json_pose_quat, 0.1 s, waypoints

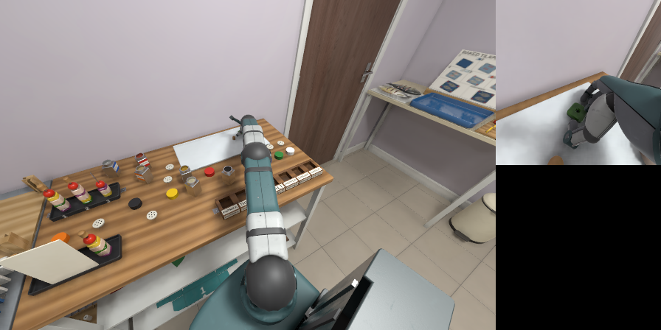R 749 -495 871, 51 14 -85, 30 -95 2, 30, tips 16 16 107, 16 78 108, 6 43 74. Base. Head -42 44. Camera 2 117 1521, 54 -48 -69, -67 -74 0
{"arm": {"position": [0.749, -0.495, 0.871], "rotation": [0.033, -0.950, -0.149, -0.273], "gripper": 0.030, "thumb": [0.016, 0.016, 0.107], "index": [0.016, 0.078, 0.108], "middle": [0.006, 0.043, 0.074]}, "base": [0.000, 0.000, 0.000], "head": [-0.731, 0.767]}

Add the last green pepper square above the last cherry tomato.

{"arm": {"position": [0.750, -0.495, 0.864], "rotation": [0.035, -0.949, -0.156, -0.272], "gripper": 0.022, "thumb": [0.017, 0.020, 0.107], "index": [0.017, 0.073, 0.108]}, "base": [0.000, 0.000, 0.001], "head": [-0.728, 0.767]}
